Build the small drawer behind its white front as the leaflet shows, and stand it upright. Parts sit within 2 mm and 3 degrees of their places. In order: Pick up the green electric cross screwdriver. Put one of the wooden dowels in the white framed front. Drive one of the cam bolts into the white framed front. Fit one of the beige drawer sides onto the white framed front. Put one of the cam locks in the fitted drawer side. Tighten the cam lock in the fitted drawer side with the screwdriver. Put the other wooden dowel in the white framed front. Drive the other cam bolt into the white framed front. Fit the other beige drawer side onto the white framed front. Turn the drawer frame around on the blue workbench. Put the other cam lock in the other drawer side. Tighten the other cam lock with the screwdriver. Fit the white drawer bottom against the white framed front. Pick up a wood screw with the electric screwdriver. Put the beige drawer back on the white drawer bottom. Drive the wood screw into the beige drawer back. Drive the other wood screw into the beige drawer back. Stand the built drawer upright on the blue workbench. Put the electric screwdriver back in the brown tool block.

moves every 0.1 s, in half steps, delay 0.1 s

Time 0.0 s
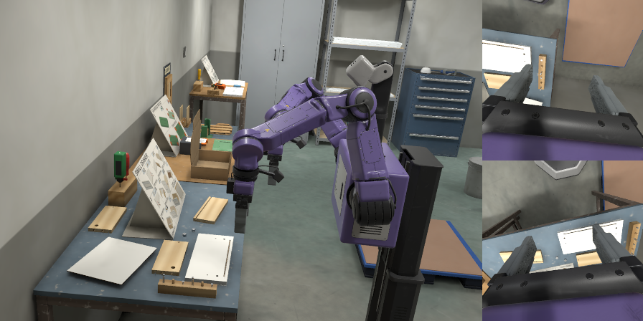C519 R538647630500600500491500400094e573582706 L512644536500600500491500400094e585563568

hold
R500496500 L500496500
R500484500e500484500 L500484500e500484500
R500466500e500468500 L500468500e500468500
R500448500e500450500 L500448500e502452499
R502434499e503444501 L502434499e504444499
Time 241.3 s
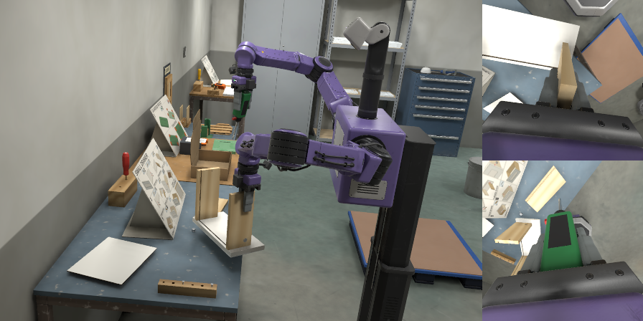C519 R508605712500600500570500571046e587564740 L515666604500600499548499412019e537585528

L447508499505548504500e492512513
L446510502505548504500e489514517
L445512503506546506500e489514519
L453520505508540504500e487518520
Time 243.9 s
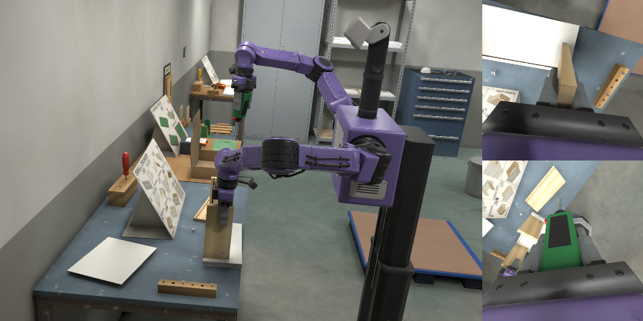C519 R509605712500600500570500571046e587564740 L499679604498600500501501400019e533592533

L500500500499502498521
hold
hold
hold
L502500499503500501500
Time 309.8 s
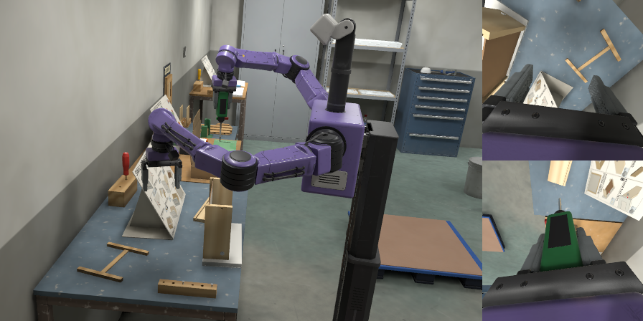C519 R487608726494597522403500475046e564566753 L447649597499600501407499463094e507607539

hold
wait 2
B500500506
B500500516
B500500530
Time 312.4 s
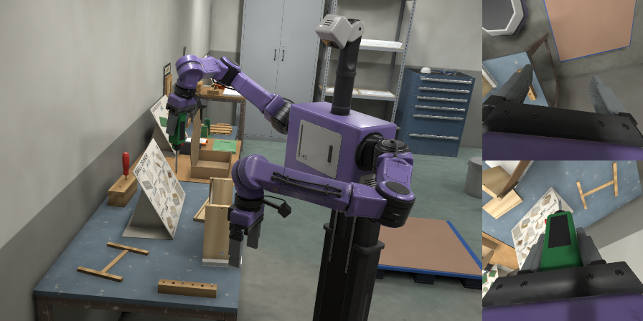C519 R453608624480597512448500415046e491566696 L513649503499600500458499409094e597607502

R503496501500502500500
hold
hold
hold
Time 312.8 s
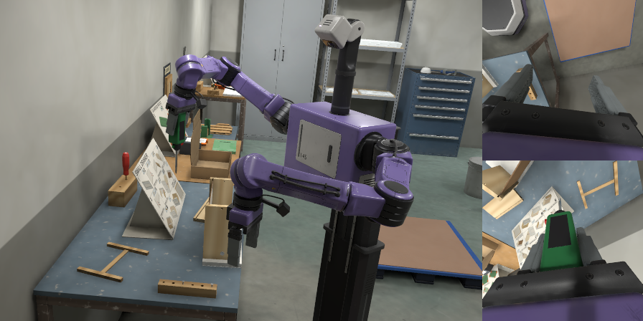C519 R453608624481597512447500415046e491566696 L513649503499600500458499409094e596607502

hold
R510524467
R517550434
R526574404
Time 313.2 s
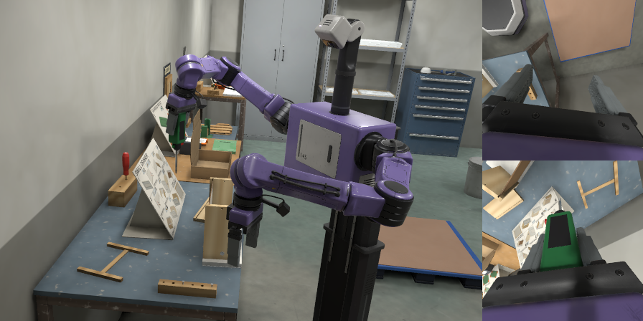C519 R453609624481597512447500415046e491566696 L513649503499600500458499409094e596607502

R526580394
R528582393
R529580395
R529580395
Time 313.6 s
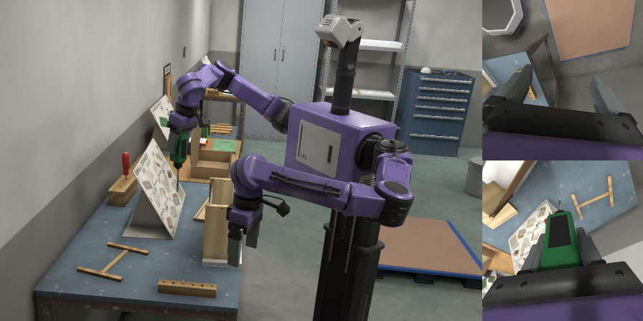C519 R457621608481597513447501415046e486569683 L513649503499600500458499409094e596607502

R529580395
R528582393498500501500
R528582393
R528582393
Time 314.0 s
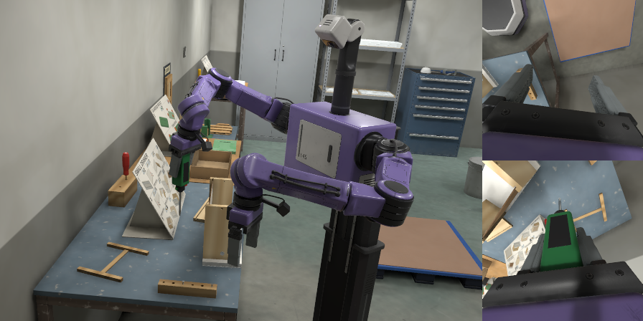C519 R461634591481597513447501415046e484574667 L513649503499600500458499409094e596607502

R526580394
R529580395
R527580396
R526580404498500501500
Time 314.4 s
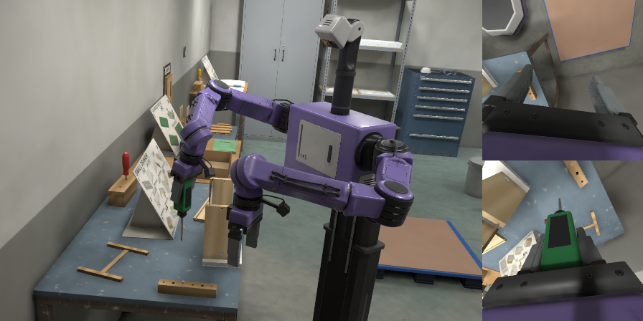C519 R465648574481597513447501415046e485582650 L513649503499600500458499409094e596607502

R521578419
R515574447
R509566473
R503546491
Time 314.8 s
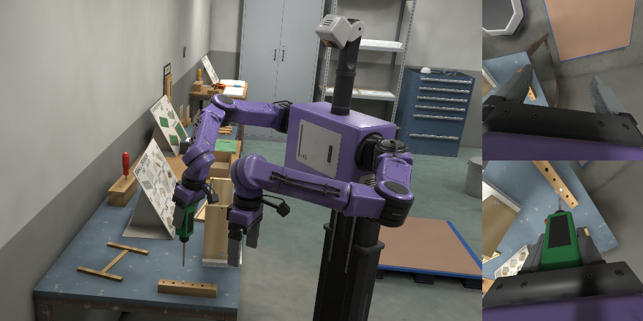C519 R469661560481597513447501416046e490591635 L513649503499600500458499409094e596607502

hold
hold
hold
hold
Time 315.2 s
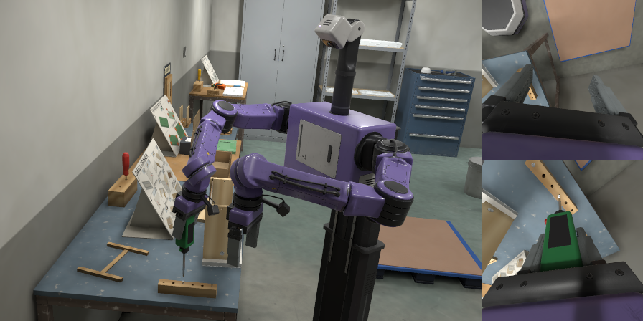C519 R469667559481597512447500415046e491595633 L513649503499600500458499409094e596607502

R499504503
R501512504
R499518506
R501518504
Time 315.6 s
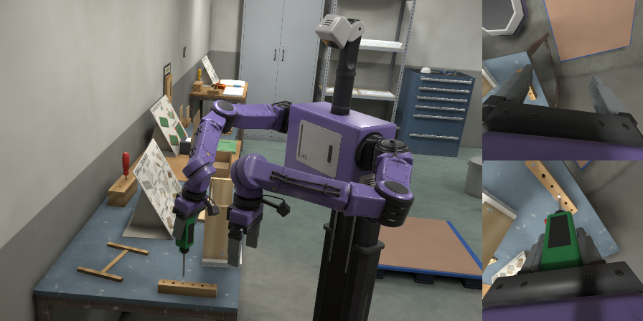C519 R469668559480597512447500415046e491595633 L513649503499600500458499409094e596607502

R499512503
hold
hold
hold
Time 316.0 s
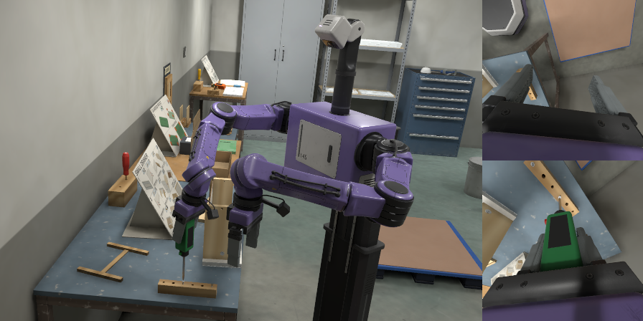C519 R469671560480597512447500415046e490597634 L513649503499600500458499409094e596607502

R500500500
R500502500
R502506499
R502506499
R503506501
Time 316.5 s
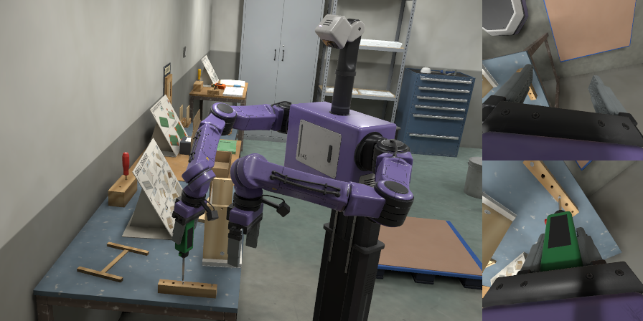C519 R469671559480597512447500415046e490597633 L513649503499600500458499409094e596607502

R501508502
hold
R500508500
hold
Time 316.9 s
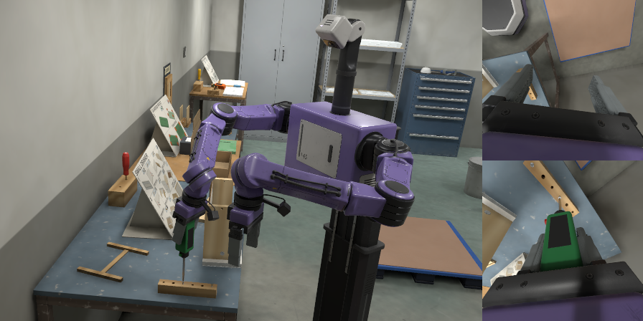C519 R469671559480597512447499415046e491597633 L513648503499600500458499409094e596607502

R500508500
hold
R500504500
R500496500
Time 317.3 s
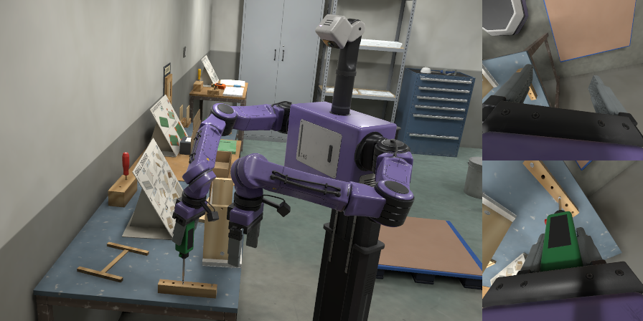C519 R469672559480597512447500415046e491597633 L513649503499600500458499409094e596607502

R500486500
R500474500
R500460500
R501450502
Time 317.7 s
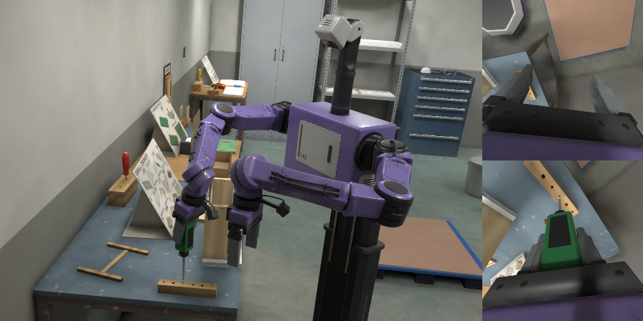C519 R469670559481597512447500415046e491597633 L513649503499600500458499409094e596607502

R501446502
R501456502e497486507
Re498496504
hold
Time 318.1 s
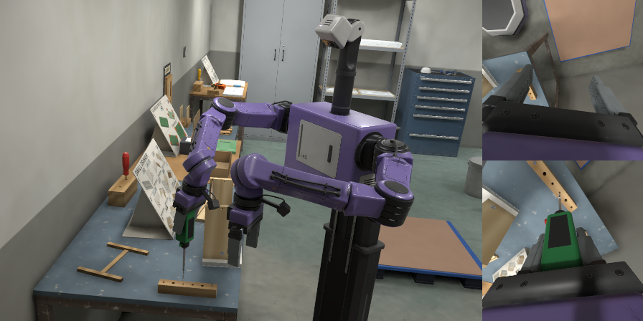C519 R469663559480597512447500415046e490593634 L513649503499600500458499409094e596607502

hold
R500498500
hold
R500476500
R500436500
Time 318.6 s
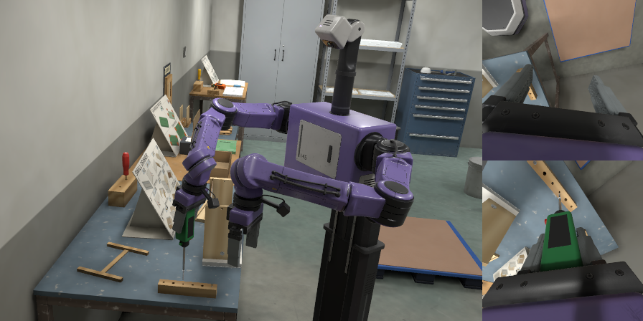C519 R469662559480597512447500415046e490593635 L513649503499600500458499409094e596607502

R499396503
R500374507
R498370518
R493372533
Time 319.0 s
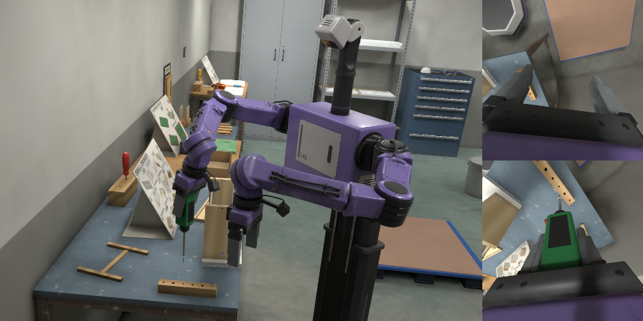C519 R469647560480597512447500415046e491586636 L513649503499600500458499409094e596607502

R489378548
R483382561
R483386569
R482388574
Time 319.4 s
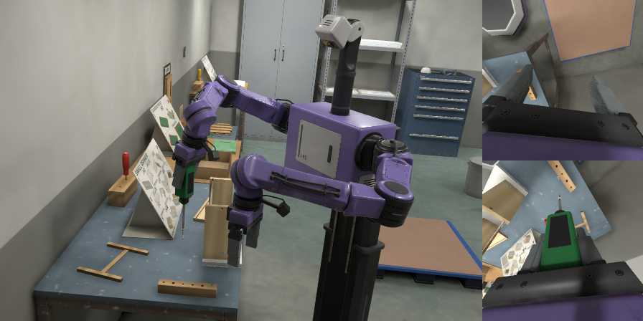C519 R467628567480597512447500415046e491575642 L513649503499600500458499409094e596607502

R482390574
R481390573
R485408560
R490440540
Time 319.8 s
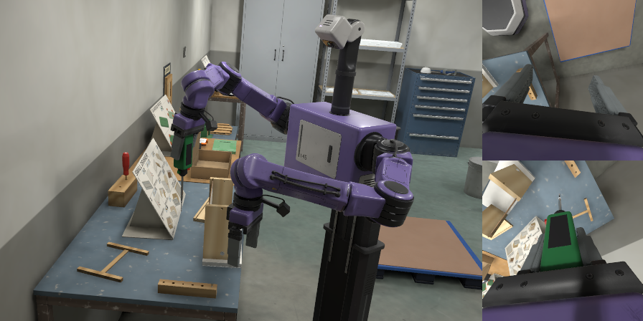C519 R464610579480597512447499415046e491565653 L513649503499600500458499409094e596607502

hold
hold
hold
hold
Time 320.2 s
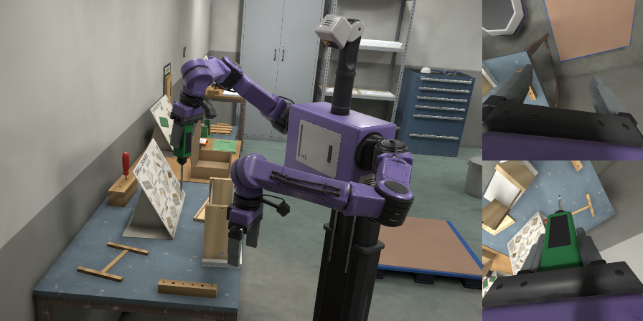C519 R463605582481597512447500415046e493562657 L513649503499600500458499409094e596607502

hold
B499500496
B498500490
B497500481
